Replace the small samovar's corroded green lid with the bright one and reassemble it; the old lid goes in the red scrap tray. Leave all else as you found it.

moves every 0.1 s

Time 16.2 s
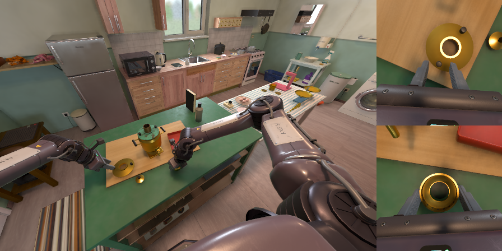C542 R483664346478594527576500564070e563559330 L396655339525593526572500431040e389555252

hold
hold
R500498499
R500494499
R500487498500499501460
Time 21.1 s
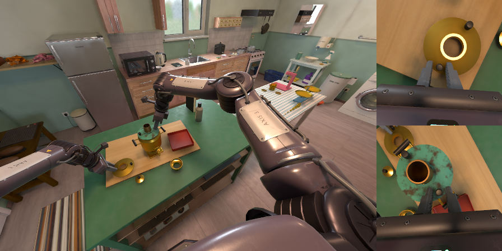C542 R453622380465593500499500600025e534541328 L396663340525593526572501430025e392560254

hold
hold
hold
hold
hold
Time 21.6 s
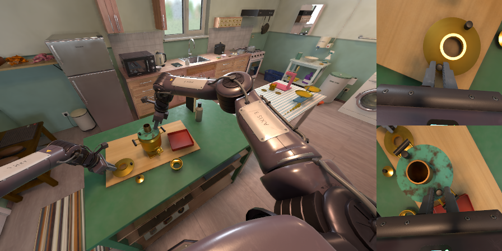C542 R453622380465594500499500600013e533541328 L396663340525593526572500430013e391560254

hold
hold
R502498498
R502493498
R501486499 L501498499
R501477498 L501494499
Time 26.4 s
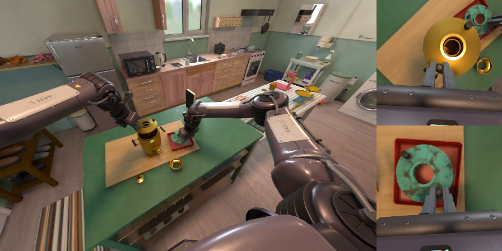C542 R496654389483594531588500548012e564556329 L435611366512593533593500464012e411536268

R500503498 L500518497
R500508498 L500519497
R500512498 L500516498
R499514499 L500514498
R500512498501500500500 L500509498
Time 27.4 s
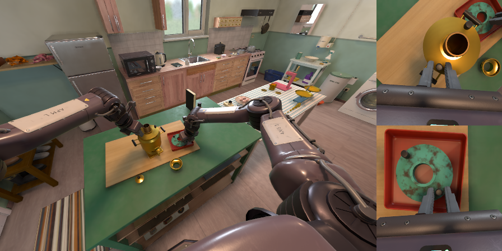C542 R496662389483594531588500548020e562560330 L435622366512593533593501464021e411542270

R500495499 L499495498
R499489498501499500500 L499488498
R499480497501498500500 L500478497501499500500
R499474493500497500540e503485500 L500472494501498500520
R496474483500496500540 L499472487500496500500
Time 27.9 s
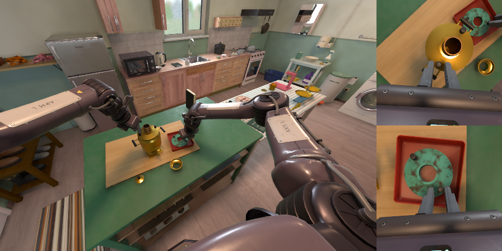C542 R496653387482593531586500551020e565556329 L435613365511593534594501466020e410538268

R494480471500496500540 L499477477500494499500
R491489461500496500540 L500485464500494499500
R490495455500496499540 L499492454500494500500
R489499451500496499540 L499499449500494500500
R490501451499496500535 L500504449500494500500e475500472
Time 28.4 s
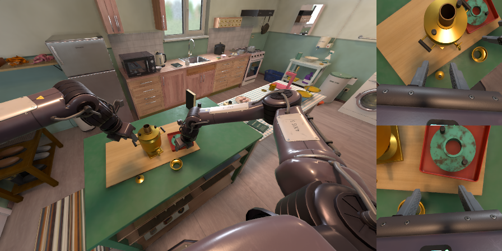C542 R491650367480593530582499557073e571553328 L435608346508593536597501477040e395534255

R490503452499496500500e498501501 L501513452499493500500e480503476
R490504455500496500500 L501522457499492499500
R490507461500496500500 L500533465499492499500
R491510469499497500500 L500543474500493500500
R493510482500497500500 L500548483500493500500
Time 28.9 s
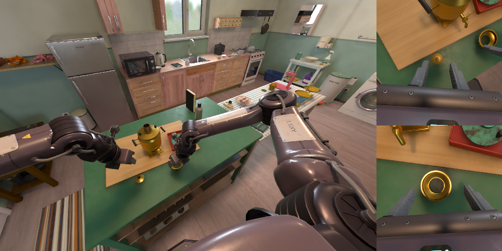C542 R486653344478594528578500563095e569554329 L435625324503593537600500493040e386539246

R496509493500497500500 L500549490500494500500
R498505498 L501549494500495500500e503524510
L501548497500495500500e505523511
L500543500500496500500e506522512
L499536501500496500500
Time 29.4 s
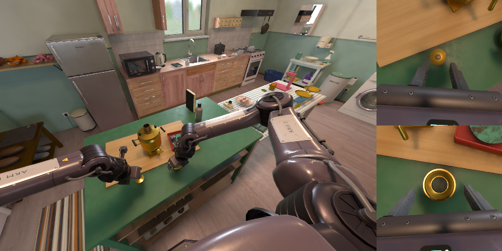C542 R485655343477594527576500565095e567555329 L435651323499593536600500502040e387552250

L499524502
L500514503501498500500
L500506501
hold
hold
hold
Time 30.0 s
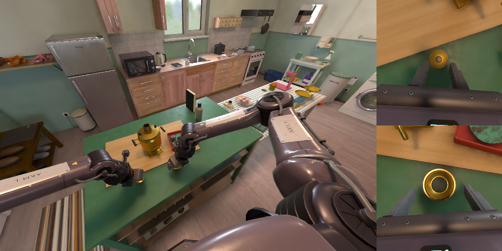C542 R485655343477594527576500565095e567555329 L435657324498593537600500505040e388557252

hold
L500499500
R500500499 L500499501
hold
hold
hold
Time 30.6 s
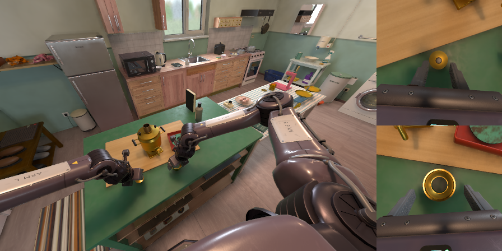C542 R485655343477594527576500565095e567556329 L435657324498593537600500505040e389557252

R500503500500500500492
R499508501
R497513503 L500499499
R496515504
R497513503
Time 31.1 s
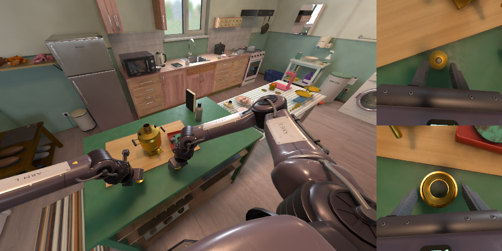C542 R484661345477594527576500565087e565558329 L435657324498593537600500505040e389557252

R498508501500500500500
R499503500
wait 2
R500499499500500500460
R500499499500500500460
R500499499500500500460
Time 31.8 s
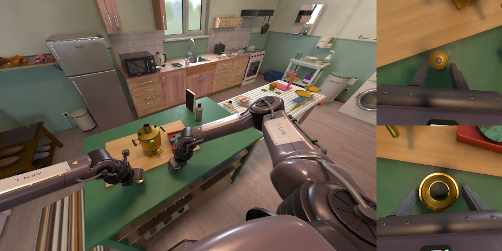C542 R483663346478594527576500565087e564560329 L435657324498593537600500505040e389557252

hold
R500499499500500500460
R500499499500500500460
R500498499500500500490
R500494499500500500490
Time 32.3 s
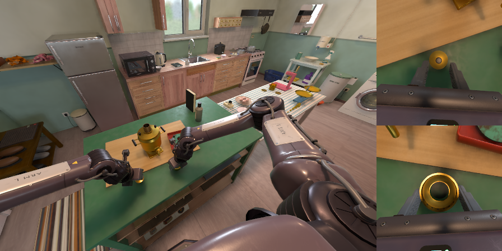C542 R483663346478594526576500565070e564560329 L435657324498593537600500505040e389557252

R500487499500500500490
R500476499e501487500
R500465499e504481501
R501455498501499500500e507479499
R500449498e506477498
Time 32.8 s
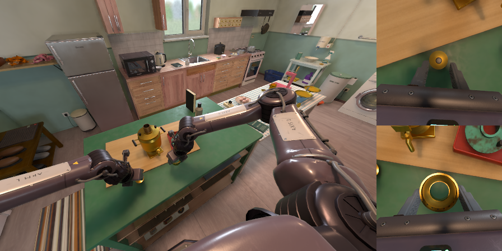C542 R483648345477594527576500565070e567552329 L435657324498593537600500505040e389557252

R500447499500499500500
R499447500
R497447501500499499500
R494447503500498499500
R489448506500498500500
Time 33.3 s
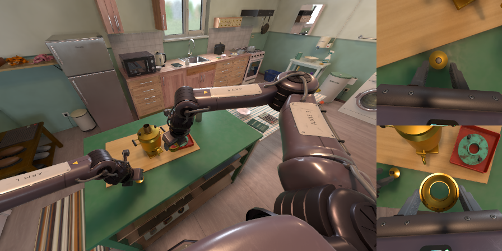C542 R482619346477594526574500567070e570540327 L435657324498593537600500505040e389557252

R484451510e486475498
R477459515500498500500e475469497
R470469520e467476499
R463482525500498500500e460489502
R458493529e454497503
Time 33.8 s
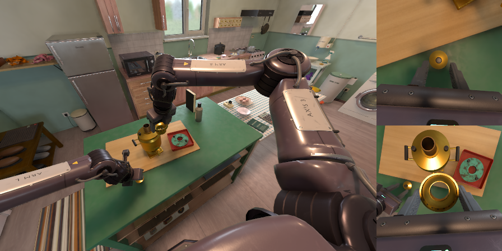C542 R467599357476594524572500570070e556527326 L435657324498593537600500505040e389557252

R458499530501499500500
R459501529501498500500
R463503525
R470505520501499501500
R483509513
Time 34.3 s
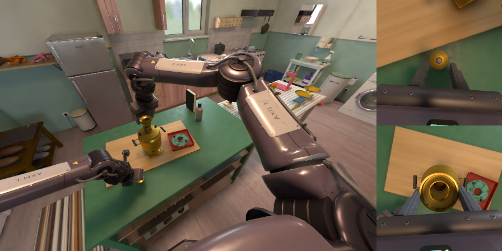C542 R446601372476594524570500571070e531529325 L435657324498593536600500505040e389557252

R494510506
R500506501
hold
hold
hold
hold
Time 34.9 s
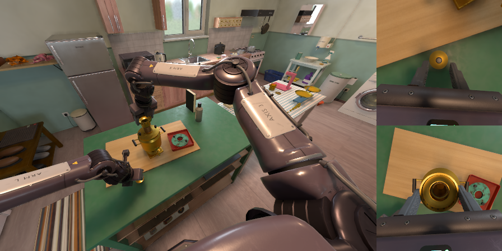C542 R444604374475594524570500571070e529531325 L435657324498593537600500505040e389557252

hold
hold
R502499499
hold
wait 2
R501503498
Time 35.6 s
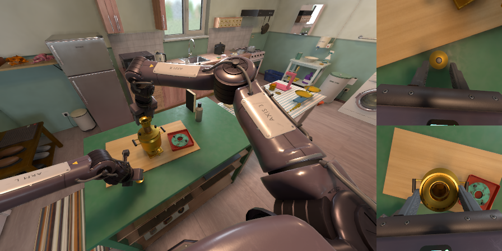C542 R444604374475594524570500571070e529531325 L435657324498593537600500505040e389557252

R501507497 L501500499500500500490
R502512498 L500503501
R502516499 L500507502
R502517499 L501512503
R501515499 L500514504499500500500
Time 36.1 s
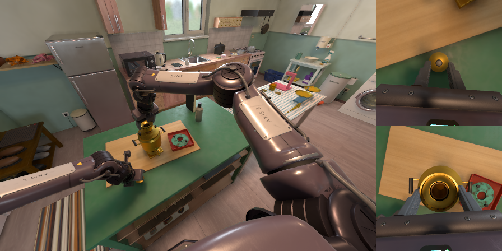C542 R444612373475594524570500571070e529535326 L435661326498593536600500505030e390559253

R501511499 L500511504
R501506499 L500508502
R501502498 L501504500
hold
hold
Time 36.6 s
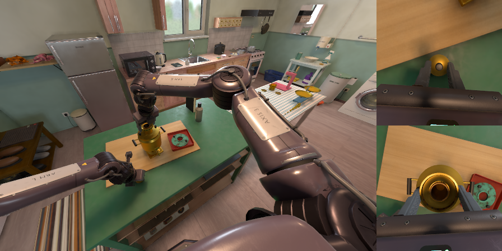C542 R444615373475594524570500571070e529537326 L435664327498593535600500505030e392561255

R501501499500500500517 L500499499500500500470
hold
hold
hold
hold
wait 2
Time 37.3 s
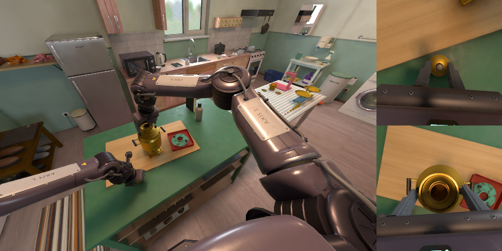C542 R444615373475594524570500571087e529537326 L435664327498594535600500505030e392561254

hold
hold
hold
R501498499 L501498500
R501494498 L501493500
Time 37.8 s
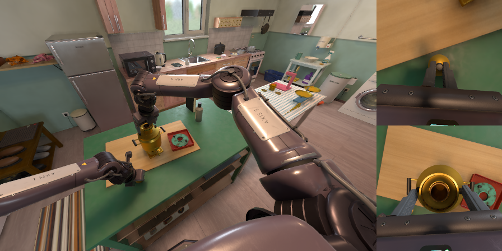C542 R444615373475594524570500571087e529537326 L435664327498594535600500505012e392561254

R502488498 L501487499
R503479499 L500476498
R505473499500501500500 L500465499500501500500
R515474498501503500500 L501455500
R527481497501504500500 L501450499500501500500e497472495
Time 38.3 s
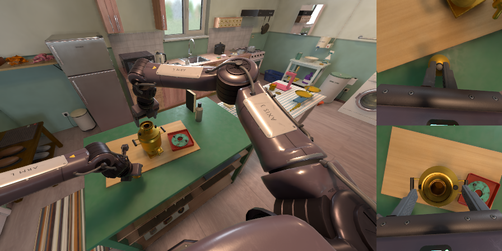C542 R447604373476594525571499570087e533531326 L435649327499593536600499504012e389553252

R540489498500504501500e536493504 L502446500
R550495498500505501500e545497504 L502446501500501501500
R553498497500505501500e548499501 L502447503
R552500497500504500500 L502448505499502500500
R551499497501504500500 L503448510
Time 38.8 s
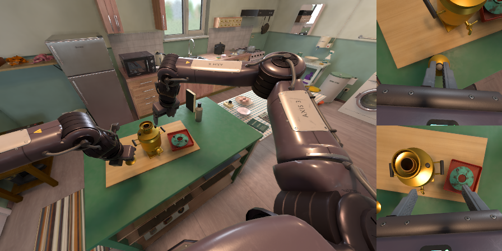C542 R470601372476593528577500564087e558529326 L435622328499593536600500502012e388538249

R550500497501505500500 L504451516500501500500
R545499497500504500500 L506459526500502500500
R538499497500503500500 L507468535500502500500
R526500498500502500500 L509481543501502500500
R515500499500502500500 L510493548
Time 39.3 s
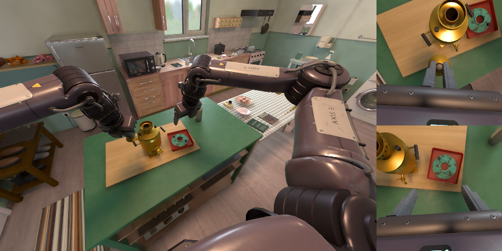C542 R495601372478593531581500558087e578533322 L438599345501594535600500498012e399529258

R506499499 L509500550501501500500
L509502549501501500500
L508503544501501500500
L507506536501501501500
L504508521501501501500
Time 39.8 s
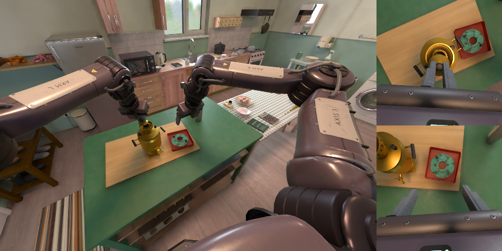C542 R497601371478593531582500557087e580533321 L443601371502594535600500496012e424533273

L501509508
L499506501
hold
hold
hold
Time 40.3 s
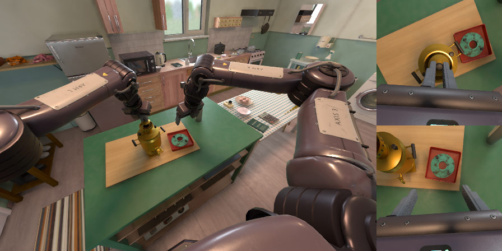C542 R496601371478593531582500557087e580533321 L444603374502593536600500496012e427535276

L500500497
hold
hold
hold
hold
hold
